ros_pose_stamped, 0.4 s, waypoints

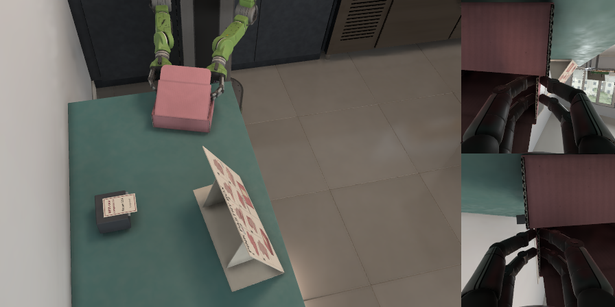R 578 -111 107, 96 10 -27, -9 100 4, 1, tips 18 -9 146, 18 7 147, -18 8 147, -18 -9 147. L 576 106 106, 96 -9 -27, 8 100 -5, 1, tips 18 9 146, 18 -8 147, -18 -8 148, -18 8 147. Base. Camera 1857 274 1428, -60 -3 -80, -11 99 4
right_pose: {position: {x: 0.5779, y: -0.1113, z: 0.1071}, orientation: {x: -0.023, y: 0.796, z: 0.043, w: 0.604}}
right_gripper: {position: 0.0005}
right_thumb: {thumb_x: 0.0181, thumb_y: -0.0091, thumb_z: 0.1456}
right_index: {index_x: 0.0184, index_y: 0.0074, index_z: 0.1466}
right_middle: {middle_x: -0.0184, middle_y: 0.0075, middle_z: 0.1472}
right_ring: {ring_x: -0.0184, ring_y: -0.0087, ring_z: 0.1469}
left_pose: {position: {x: 0.5759, y: 0.1064, z: 0.1058}, orientation: {x: 0.019, y: 0.796, z: -0.042, w: 0.603}}
left_gripper: {position: 0.0006}
left_thumb: {thumb_x: 0.0181, thumb_y: 0.0088, thumb_z: 0.1460}
left_index: {index_x: 0.0184, index_y: -0.0078, index_z: 0.1469}
left_middle: {middle_x: -0.0184, middle_y: -0.0080, middle_z: 0.1475}
left_ring: {ring_x: -0.0184, ring_y: 0.0082, ring_z: 0.1468}
base: {forward: 0.0000, left: 0.0000, turn_left: 0.000}

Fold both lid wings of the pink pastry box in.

right_pose: {position: {x: 0.5658, y: -0.1144, z: 0.1107}, orientation: {x: -0.094, y: 0.807, z: 0.092, w: 0.575}}
right_gripper: {position: 0.0148}
right_thumb: {thumb_x: 0.0181, thumb_y: -0.0199, thumb_z: 0.1461}
right_index: {index_x: 0.0184, index_y: 0.0173, index_z: 0.1463}
right_middle: {middle_x: -0.0184, middle_y: 0.0185, middle_z: 0.1469}
right_ring: {ring_x: -0.0184, ring_y: -0.0189, ring_z: 0.1461}
left_pose: {position: {x: 0.5643, y: 0.1089, z: 0.1084}, orientation: {x: 0.089, y: 0.810, z: -0.090, w: 0.572}}
left_gripper: {position: 0.0144}
left_thumb: {thumb_x: 0.0181, thumb_y: 0.0189, thumb_z: 0.1461}
left_index: {index_x: 0.0184, index_y: -0.0178, index_z: 0.1465}
left_middle: {middle_x: -0.0184, middle_y: -0.0189, middle_z: 0.1471}
left_ring: {ring_x: -0.0184, ring_y: 0.0184, ring_z: 0.1468}
base: {forward: 0.0001, left: -0.0002, turn_left: 0.000}
